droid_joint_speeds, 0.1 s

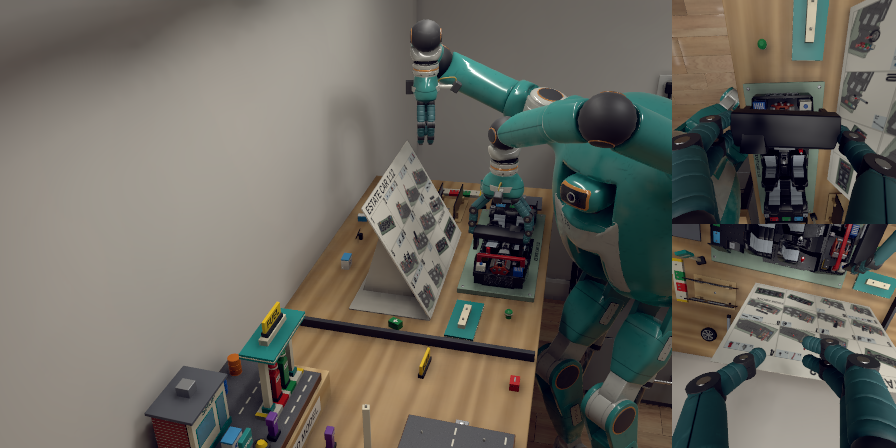R joints 112 90 -53 113 118 -113 -2, 386 -292 1130, 0 -1 -100, 51 86 -1, 40, tips 0 -29 145, 12 28 147, -12 28 147. L joints 138 34 -96 112 -66 67 50, 338 -53 956, 0 1 -100, 65 -76 0, 105, tips 0 63 146, 12 -60 147, -12 -59 147. Torso joints 428. Base. Camera 1229 1018 1688, -37 -81 -46, -90 44 -6

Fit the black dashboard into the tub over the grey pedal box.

[0.00, 0.00, 0.00, 0.00, 0.00, 0.00, 0.00, 0.69, 0.000, 0.000, 0.000, 0.000, 0.000, 0.000, 0.000, 0.000, 0.000, 0.18, -0.63, 0.09, -0.05, -0.05, -0.19, 0.73, 0.28, 0.000, 0.000, 0.000, 0.000, 0.000, 0.000, 0.000, 0.000, 0.000, 0.000, 0.000, 0.000, 0.00]
